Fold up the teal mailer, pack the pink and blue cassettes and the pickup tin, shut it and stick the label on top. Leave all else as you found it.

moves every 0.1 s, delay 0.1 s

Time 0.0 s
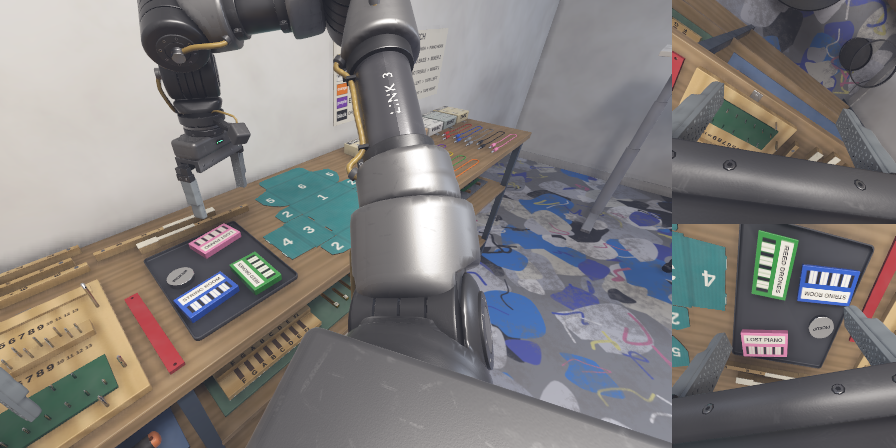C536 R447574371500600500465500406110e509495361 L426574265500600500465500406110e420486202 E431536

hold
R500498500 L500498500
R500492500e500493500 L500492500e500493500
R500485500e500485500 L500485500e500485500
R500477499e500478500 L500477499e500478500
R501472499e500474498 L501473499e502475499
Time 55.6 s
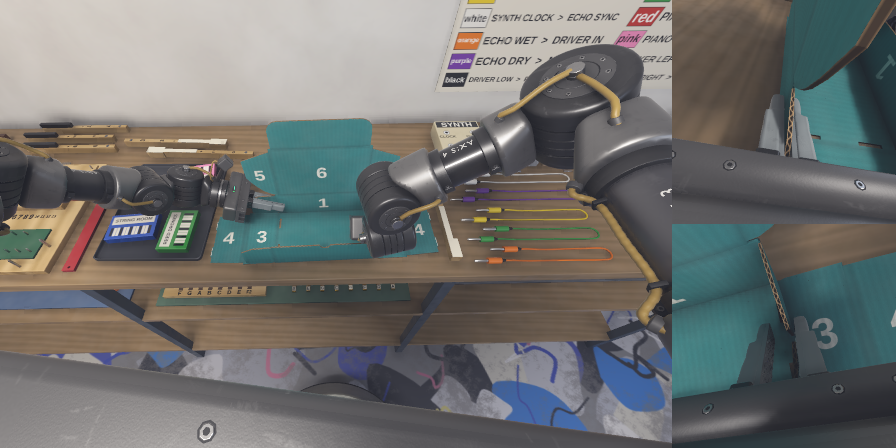C555 R521643351499578563600500502021e568550323 L470641362594534503503501400003e381571317 E507555

hold
R500501501501500500480
hold
hold
hold
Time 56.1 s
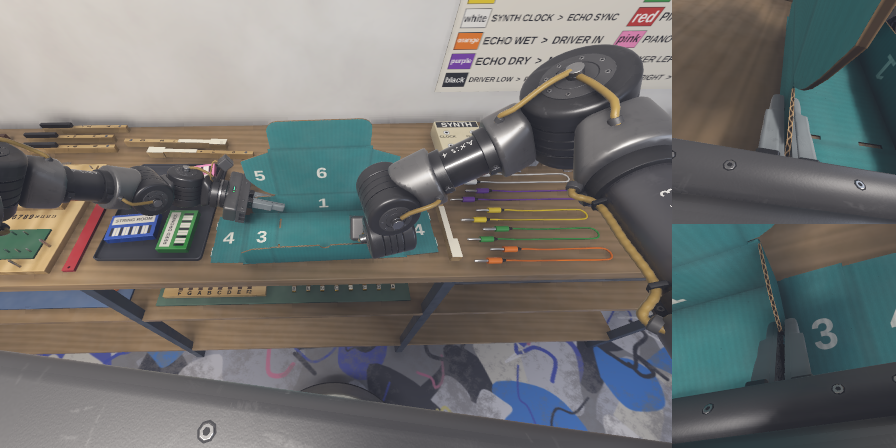C555 R521643351498578563600500502003e568550323 L470642363594534503503501400003e381571317 E507555

hold
hold
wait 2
L500502502498501500523
L498500504496501500500
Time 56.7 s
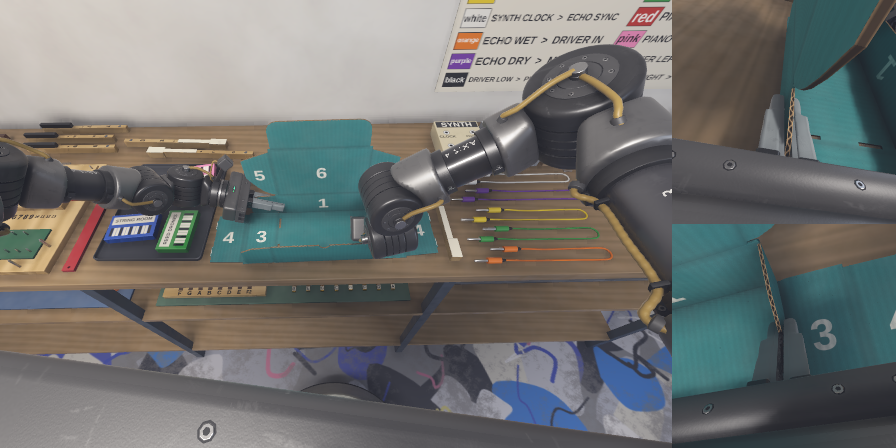C555 R521643351498578563600500503002e569550323 L470641363594534503503501400003e381571317 E507555

L490497505496501500500
L480492505497501500500
L466486503498500500500
L456483501498500500482
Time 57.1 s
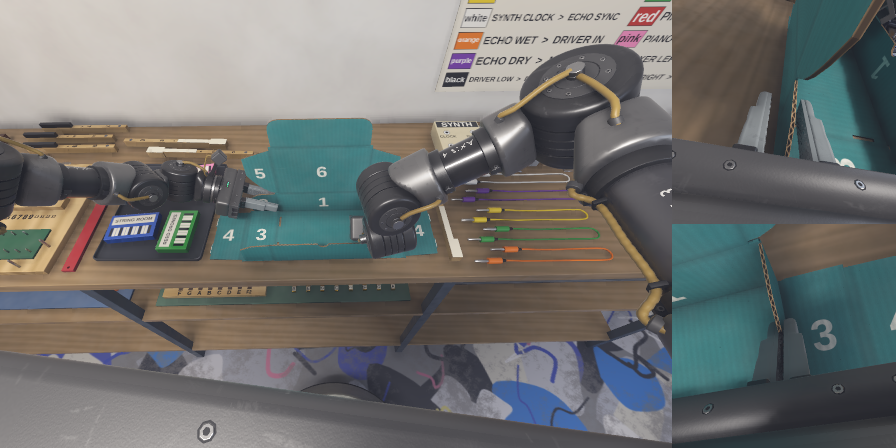C555 R521643351498578563600500502002e568550323 L466640364594534501502498400026e381570316 E507555

L455483501495497501500
L461487502488494502500
L475493505474487504500
L488499507461480505500
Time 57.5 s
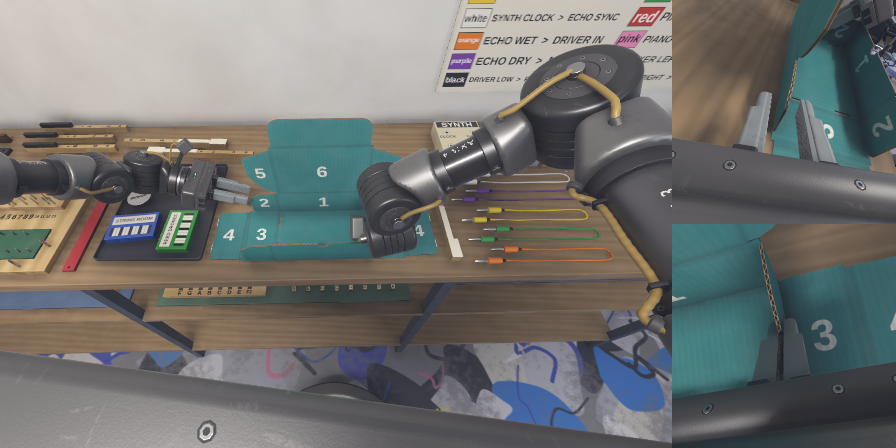C555 R521643351498578563600500502002e568550323 L448634365593536502508486401025e372564311 E507555

L497502508453475507500
L498503508451474507500
L498502508451474507500e503490505
L497503507452475507500
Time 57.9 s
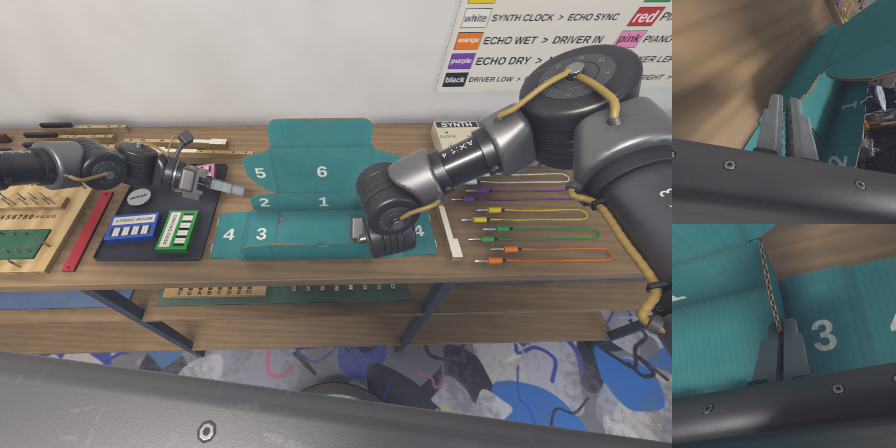C555 R521643351499577563600500502002e568550323 L446634367589545506536440428005e370562309 E507555

L499504506453476507500
L505506505458478506500
L519514502473486504500
L531519498489493503500
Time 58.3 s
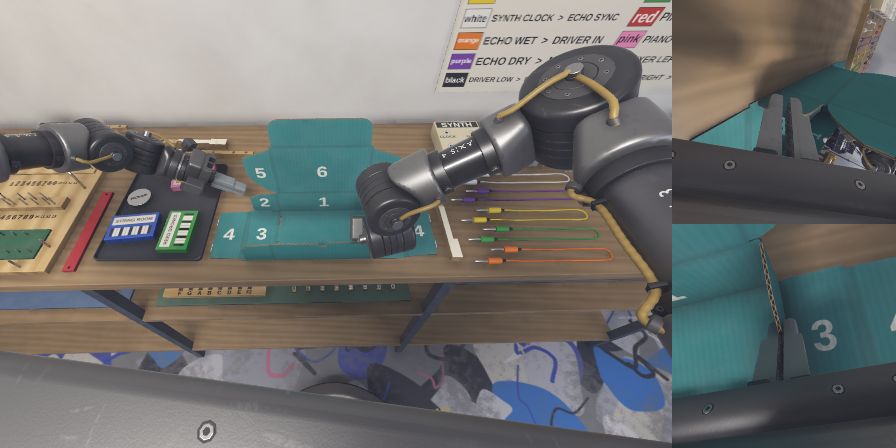C555 R521644351499577563600500502002e568550323 L446636370583555503555417490005e373560312 E507555

L526516486500495502500
L514507474504491503500
L507500467506486504500
L511498466506485504500
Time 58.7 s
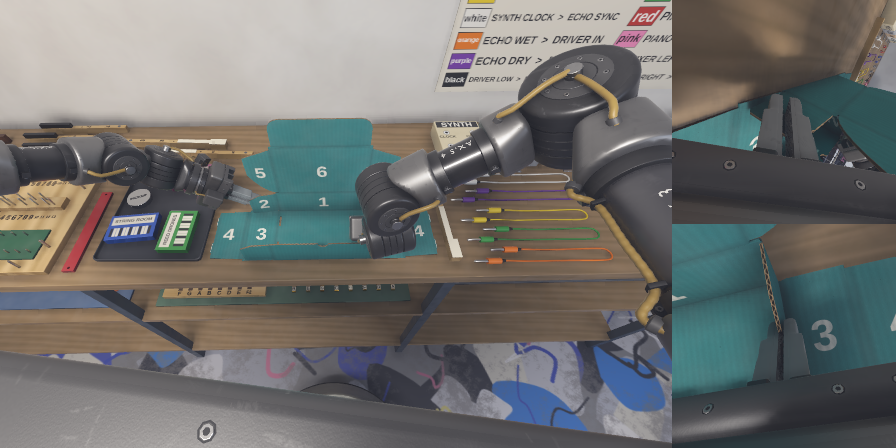C555 R521644351498577563600500502002e567550323 L455642364580559510559420503005e373563311 E507555

L521498471504488503500
L530498479502492501500e501505500
L536499490501495500500e512505512
L537500501501496499500
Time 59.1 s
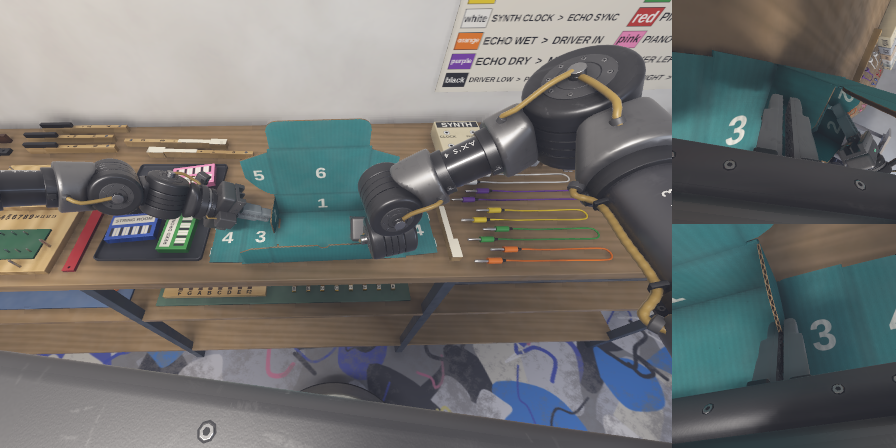C555 R521643351498577563600500503002e569550323 L462641354575561524561421508005e367564305 E507555

L535500514500497499500
L530501521500497499500
L519500518500498499500
L507501508
